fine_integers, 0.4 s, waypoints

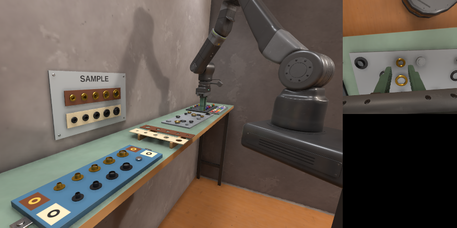R 555 -26 64, 0 0 -100, -53 85 0, 33. Base. Camera -217 654 244, 83 -51 -22, -51 -86 5
55482,-2592,6353,8582,-30189,-50,3266,0,0,0

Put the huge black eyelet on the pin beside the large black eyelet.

59941,-10740,5445,8576,-30207,44,3266,10,-18,0
